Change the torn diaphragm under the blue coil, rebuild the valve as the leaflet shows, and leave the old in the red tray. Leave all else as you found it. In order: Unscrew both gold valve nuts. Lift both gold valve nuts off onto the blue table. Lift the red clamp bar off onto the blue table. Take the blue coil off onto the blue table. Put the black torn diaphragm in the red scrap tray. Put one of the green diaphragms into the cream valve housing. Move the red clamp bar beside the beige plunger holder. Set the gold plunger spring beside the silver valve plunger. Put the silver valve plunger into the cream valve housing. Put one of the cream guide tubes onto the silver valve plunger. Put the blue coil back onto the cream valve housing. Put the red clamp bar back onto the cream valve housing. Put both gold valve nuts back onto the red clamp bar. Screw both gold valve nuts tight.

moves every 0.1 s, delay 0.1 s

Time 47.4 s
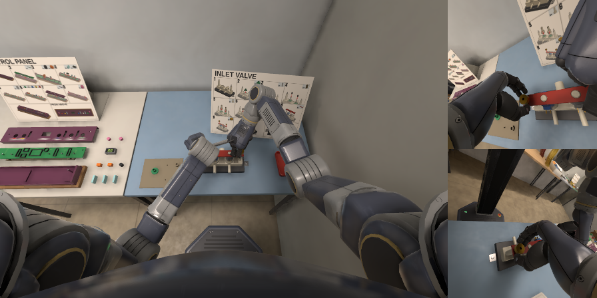C562 R516670336500600500424500435030t516523624i524568625m506569625r490541558l478541552e553616283 L478670335500600499519499402029t514475624i524431625m505431625r490459558l478459552e443629242 E500562

R501500499500541500500r500499506l500500504 L500500499501542500500l500500504
R500500499500540500500l500500502 L499500499500541500500r500500503l500500502
R500500499500540500500t500501500r500500504l500500502 L499500499500540500500r500500502l500500502
R500499499500541500500r500500502 L500499500501541499500r500500502
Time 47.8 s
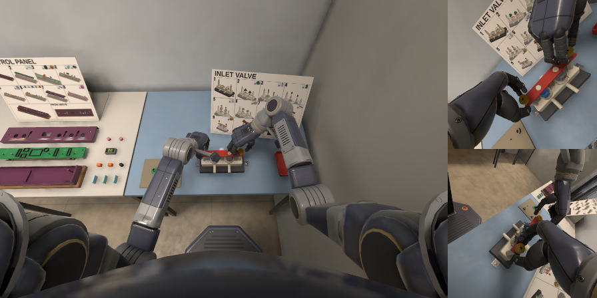C562 R516670336500600500400500499031t515523625i524570626m506570625r490540564l478540557e553625267 L478670335499600499452499412031t515476624i524430625m506430625r490460564l478460557e444629239 E500562

R500500499500543500500r500500502 L500499499501544499500
R499500498500546500500l500500502 L500499499500546500500r500500502l501500502
R499500498500548499500 L500499500500548500500
R500500499500548499500 L500499500500550500500
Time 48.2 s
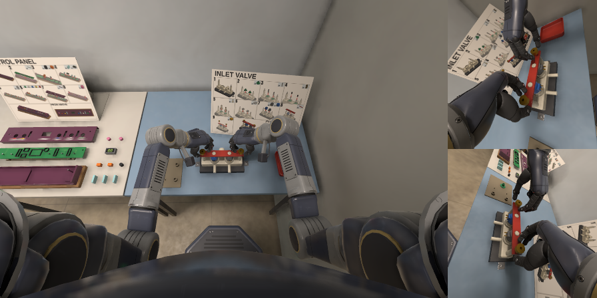C562 R516670336500600499423501564031t515524625i524570626m506569625r490540566l478540559e551629249 L478670336500600500407500465031t515476624i524430625m506430625r490460566l479460559e444629252 E500562

R500500499501546500500l501499501 L499500499500548500500
R499500499501543500500 L500500499499544500500
R498499499500541500500 L500499499499541500500
R499499499500540500500 L500499499500540500500
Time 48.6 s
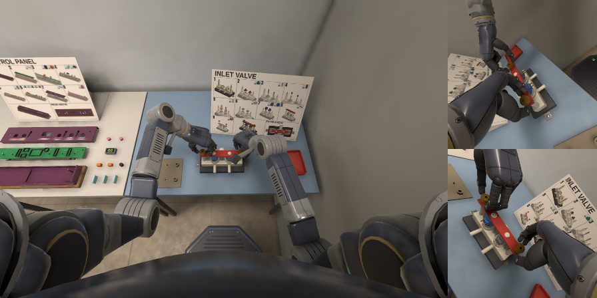C562 R516670336499600500478500598031t515524625i524570626m506569625r490540566l479539560e551629239 L478670336500600500404500530031t515476624i524430625m506430625r490460566l479460559e443624271 E500562

R499500498500540499500 L500500499500540500500
R499500499500542499500 L500500499500542500500
R500500500500546500500 L500499499500545500500
R500500500500549500500t500505500i500495500m500496500 L500499499500548500500t500496500i500505500m500503500
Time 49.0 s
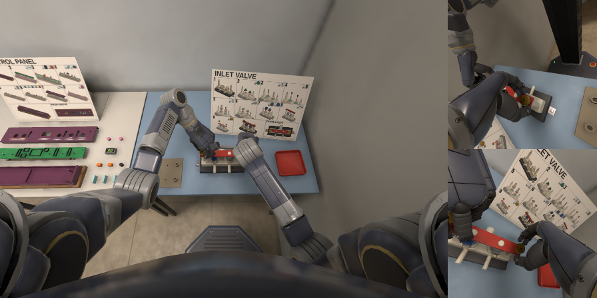C562 R516670336499600500534500594031t515524625i524570626m506569625r490540566l479539560e551629245 L478670336500600500436500577031t515476624i524430625m506430625r490460566l479460559e444616286 E500562

R500500499500551499500t500506500i500494500m500495500 L500499499500551500500m500504500
R500499499500550499500i500494500m500495500 L500499499500549500500t500496500i500506500
R500498499500532499500t500505500i500494500m500495500 L500499499500531500500t500496500i500506500m500504500
R500498499499512500500t500500499i500494500m500495500 L500499498500511500500t500496500i500506500m500504500
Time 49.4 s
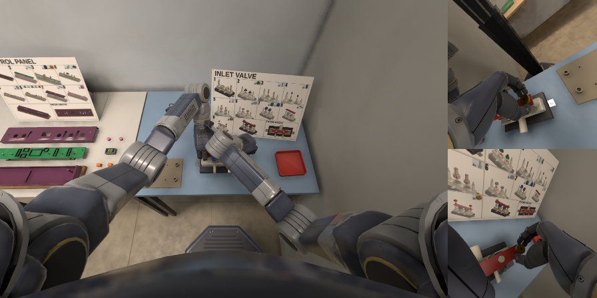C562 R516670336500600501584499554021t514528625i524563626m506564625r490540566l479539560e544627259 L478670335500600500495500600022t515472624i524436626m506434625r490460566l479460559e449608295 E500562

Ri500494500m500495500 Lt500496500i500504500m500504501
Rt501504499i500498499m500499499 Lt500501500i499500500m500504501
R500500498t502513498i499495498m500497498r500500499l500500499 Lm500505500
Rt502521495i498492497m500493497r500500497l500500497 Lt500497499i499503499m500501499
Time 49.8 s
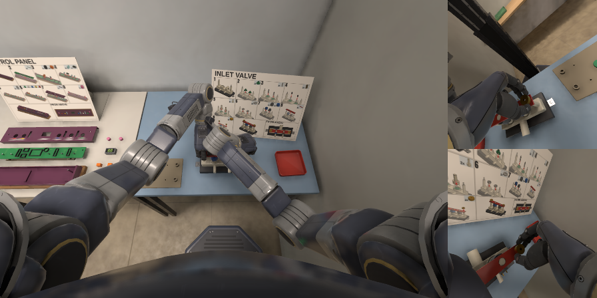C562 R516670336500600500585500552018t515528624i524562626m506562625r490540566l479539560e543626260 L478670335500600500497500600020t515473625i524437626m506438626r490460566l479460559e449608296 E500562

R500500499500487500500t503524492i498488496m499490496l501500497 L500500499500487500500t500488497i499508498m500503498r500500499l500500499
R500500499500465500500r500500497 L500500499501466500500t501482495i499511497m500506497r500500497l500500497
R500500499500452500500i498487495r500500497l501501497 L501499499501452500500
R501500499500449500500t502522493 L501499499500449500500t503483495m499507497r500500497
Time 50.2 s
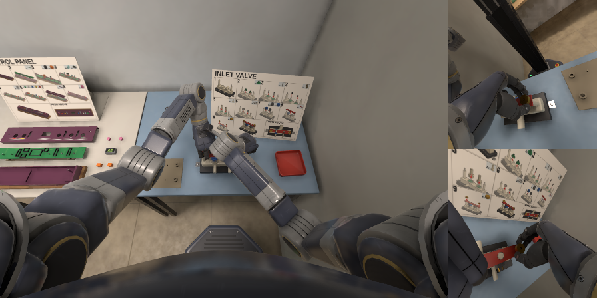C562 R516670336500600499555501584015t516531624i525561626m505561625r490540562l479539556e549629250 L478670335500600501455499589016t514471624i524440626m507439625r490460564l479460557e445613290 E500562

R501500499500451500500t500521493r500500497 L500499499499451500500t504480494i498510497m499507497r500500497l501499498
R501500499501455500500r500500497l500500498 L500499499500455500500t504478493i497511496m499508497l501499498
R501500499501458501500 L500499499500458500500t505477493r500500497l501499498
R501500499500459501500r500501498l500500498 L501499498500460500500i497512496r500499497l500500498
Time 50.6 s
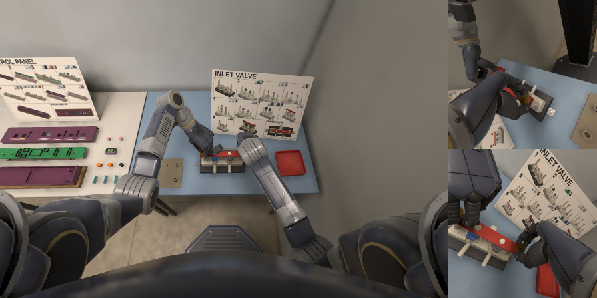C562 R516670336500600499489501599015t516531624i525561625m505561625r491540559l479540553e552629239 L478670336500600500408500539015t513470624i524440626m506440625r490460561l479459554e443622275 E500562

R501500499500460500500 L501499499500460500500l500500498
R500500500501459500500 L501499499500459500500
R500500500500455501500t499521493m501491496r499501499l500501499 L501500498501456501500m500508496r500499498l500499498
R500500500500452501500 L501500498501453501500
